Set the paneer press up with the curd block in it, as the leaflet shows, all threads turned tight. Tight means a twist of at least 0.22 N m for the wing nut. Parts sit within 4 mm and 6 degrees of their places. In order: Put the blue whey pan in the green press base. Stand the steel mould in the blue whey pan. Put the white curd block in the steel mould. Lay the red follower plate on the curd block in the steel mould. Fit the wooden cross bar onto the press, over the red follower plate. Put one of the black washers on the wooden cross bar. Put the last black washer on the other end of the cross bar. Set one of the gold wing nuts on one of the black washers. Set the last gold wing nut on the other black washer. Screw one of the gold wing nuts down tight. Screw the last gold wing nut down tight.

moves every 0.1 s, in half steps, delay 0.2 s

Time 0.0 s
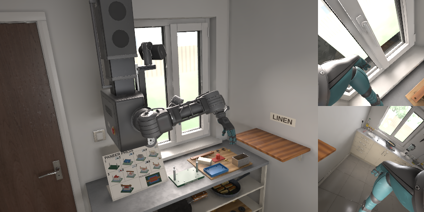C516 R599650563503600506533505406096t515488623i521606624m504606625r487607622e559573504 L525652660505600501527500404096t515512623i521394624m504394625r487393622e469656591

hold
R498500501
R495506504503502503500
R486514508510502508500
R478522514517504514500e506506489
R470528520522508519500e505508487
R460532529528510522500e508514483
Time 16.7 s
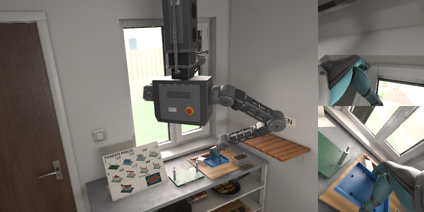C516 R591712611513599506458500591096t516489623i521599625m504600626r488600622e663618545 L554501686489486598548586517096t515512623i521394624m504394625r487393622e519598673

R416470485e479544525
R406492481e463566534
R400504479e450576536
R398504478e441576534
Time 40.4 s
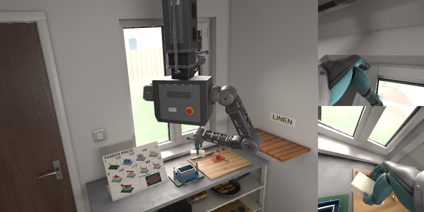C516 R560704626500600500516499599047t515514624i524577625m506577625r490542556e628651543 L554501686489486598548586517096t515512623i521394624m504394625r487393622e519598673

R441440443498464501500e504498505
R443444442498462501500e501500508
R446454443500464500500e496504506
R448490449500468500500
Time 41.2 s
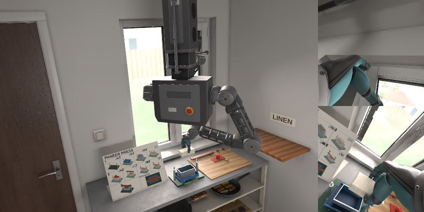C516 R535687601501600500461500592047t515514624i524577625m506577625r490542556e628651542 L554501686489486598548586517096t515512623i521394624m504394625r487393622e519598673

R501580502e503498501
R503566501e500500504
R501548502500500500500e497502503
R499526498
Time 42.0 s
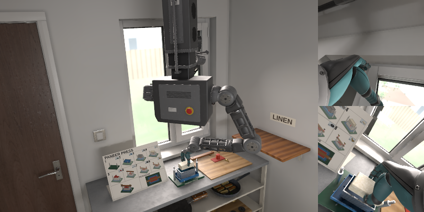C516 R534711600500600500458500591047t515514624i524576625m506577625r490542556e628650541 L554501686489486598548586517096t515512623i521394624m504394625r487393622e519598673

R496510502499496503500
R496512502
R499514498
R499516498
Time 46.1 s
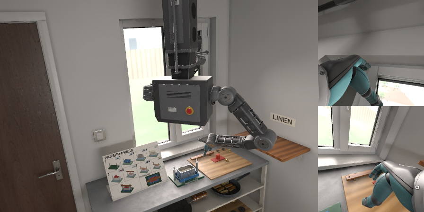C516 R576706625475594524542488590063t515508624i524585626m506585625r490540566e640639527 L554501686489486598548586517096t515512623i521394624m504394625r487393622e519598673

R561508532506534513500
R561510534506534513500
R561510532504536514500
R561510532503536512500
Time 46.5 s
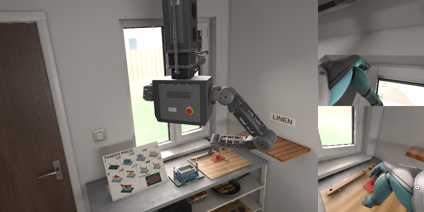C516 R590707632473590534565491576063t515508624i524585626m506585625r490540566e639640527 L554501686489486598548586517096t515512623i521394624m504394625r487393622e519598673

R561510534505536511500
R559522533505534511500
R551536530505530511500e482518519
R533544520503520507500
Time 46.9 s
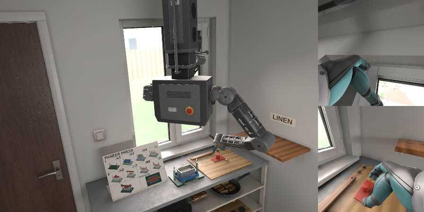C516 R603710640475586544583496555063t515508624i524586626m506585625r490540566e636642528 L554501686489486598548586517096t515512623i521394624m504394625r487393622e519598673

R515542509
R503528501500502500500
hold
R502502499
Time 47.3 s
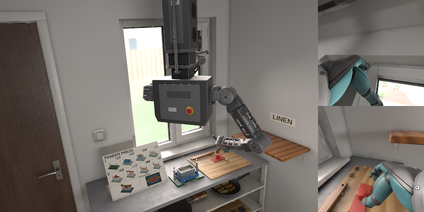C516 R611718644477584549591500542063t515508624i524586626m506585625r490540566e632646531 L554501686489486598548586517096t515512623i521394624m504394625r487393622e519598673

hold
R500502500t500505500i500496500m500495500
R494514511
R489528520t500505500i500496500
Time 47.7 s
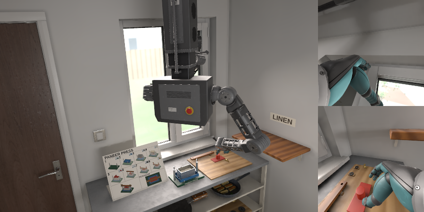C516 R611719644477584549591500542063t515508624i524586626m506585625r490540566e632646531 L554501686489486598548586517096t515512623i521394624m504394625r487393622e519598673

R486536526500502500500t500505500
R488536527t501512499i499494499m500494499r500500498
R489534525t500499500i500499500m500500501r500500501
R491528519t500497500m500501500r500500501
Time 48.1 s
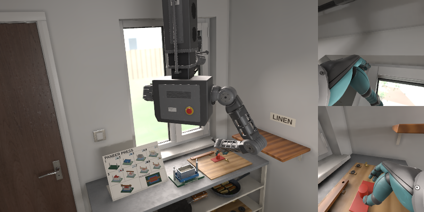C516 R609725648478584549591500542052t515513624i524581626m506580625r490540566e628649535 L554501686489486598548586517096t515512623i521394624m504394625r487393622e519598673

R494516511
hold
Rt500499500
hold
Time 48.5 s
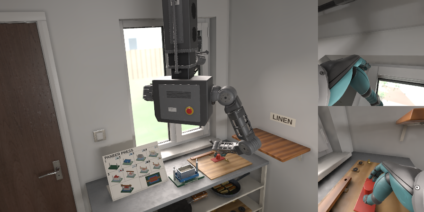C516 R607730652478584550591500541050t515515624i524580626m506580625r490540566e623652540 L554501686489486598548586517096t515512623i521394624m504394625r487393622e519598673

Rt500506500i500494500m500494500
Rt500512500i500488500m500488500
Rt500512500i500487500m500488500
Rt500511500i500487500m500488500
Rt500509500i500493500m500495500
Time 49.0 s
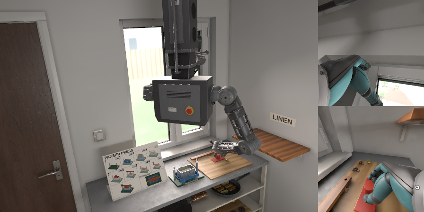C516 R607730652478584550591500541041t515519624i524574626m506574625r490540566e623652540 L554501686489486598548586517096t515512623i521394624m504394625r487393622e519598673

Rt500500499i499498499m500500499
Rt501508497i499495498m500498498r500500498
Rt502516495i498491497m500493497r500500497
Rt502522494i498489497m500491497
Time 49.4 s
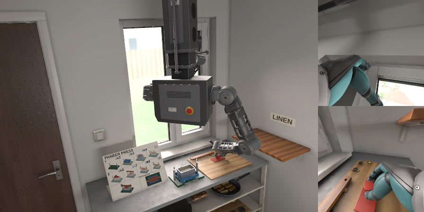C516 R607730652478584550591500541027t515524625i524567626m506567626r490540566e623652540 L554501686489486598548586517096t515512623i521394624m504394625r487393622e519598673

Rt502520494r500500497
Rt502521494i498488496m499491497r500500497
hold
R500496500r500500497
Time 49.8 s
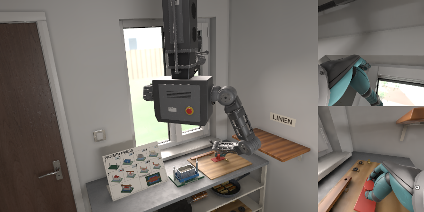C516 R607730652478584549591500541025t515526624i524566626m507566624r490541563e623652540 L554501686489486598548586517096t515512623i521394624m504394625r487393622e519598673

R500486500e513496500
R498474501
R483462501i499488497r500501497
R462452500
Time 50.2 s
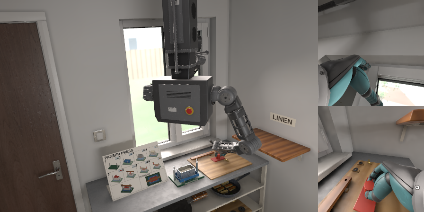C516 R607729652478584550591500541025t515526624i523566625m506565624r490541559e624652540 L554501686489486598548586517096t515512623i521394624m504394625r487393622e519598673

R440444499
R425436499r500501499
R418434498e474510501
R414436491e471510500
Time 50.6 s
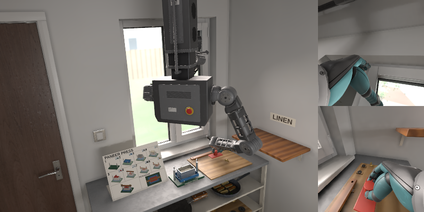C516 R602721652478584549591500541025t515526624i524566626m506565625r490541557e623652538 L554501686489486598548586517096t515512623i521394624m504394625r487393622e519598673

R415444477e465510492
R413456458e462508480
R419468442e465504467
R425478431e468500459
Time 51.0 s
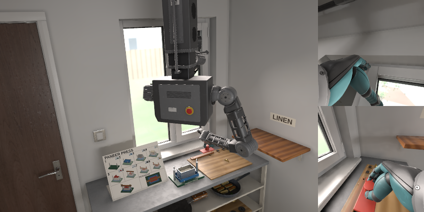C516 R582706649478584549591500541025t515526624i524566626m506565625r490542556e617654537 L554501686489486598548586517096t515512623i521394624m504394625r487393622e519598673

R426484424e471496456
R427488421e471494456
R429488420e469492457
R431488421e469490457
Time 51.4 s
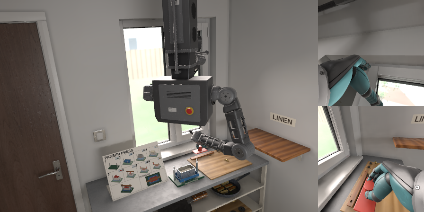C516 R565700635478584549591500541025t515526624i524566626m506565625r490542556e610654529 L554501686489486598548586517096t515512623i521394624m504394625r487393622e519598673

R429488422e468490459
R429490422501500502500e468490464
R429496422e467488467
R433506425e467488471
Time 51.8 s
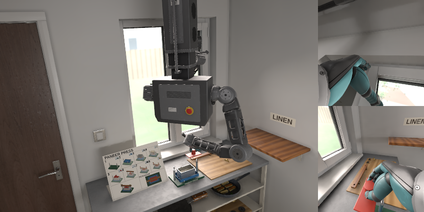C516 R550698618478584550591500541025t515526624i524566626m506565625r490542556e603652520 L554501686489486598548586517096t515512623i521394624m504394625r487393622e519598673

R447532441e473494484
R464556459e479500497
R482558480e487504506
R493548490
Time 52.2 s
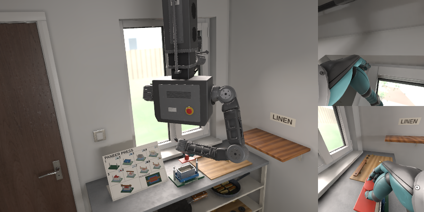C516 R536700603478584550591500541025t515526624i524565626m506565625r490542556e596650514 L554501686489486598548586517096t515512623i521394624m504394625r487393622e519598673

R499526498
R501508502
hold
hold
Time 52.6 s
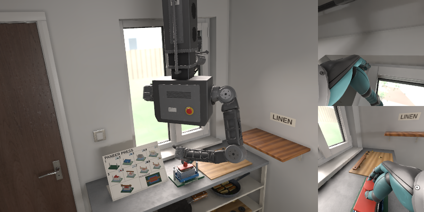C516 R533710600478584550591500541025t515526624i524565626m506565625r490542556e594651515 L554501686489486598548586517096t515512623i521394624m504394625r487393622e519598673

R503504497497500499500
R505510496497500497500
R503512497497498497500
R501512497497498497500
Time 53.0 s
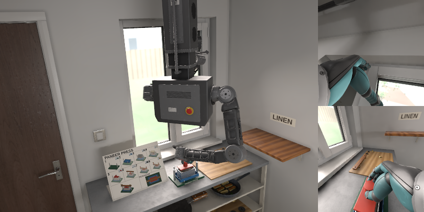C516 R534710600478584549591500541025t515526624i524565626m506565625r490542556e594651515 L554501686489486598548586517096t515512623i521394624m504394625r487393622e520598673

R501514497
R500516500
R500518500
R503522501t502521494m500493498r500501500
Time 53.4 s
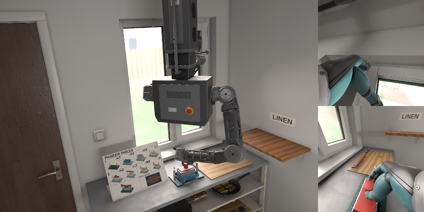C516 R534713599479586547591499542025t515526624i524565626m506565624r490542556e594651516 L554501686489486598548586517096t515512623i521394624m504394625r487393622e519598673

R503526501
R503526501t504523494i498492498
R502522499
Ri498491497m500491497
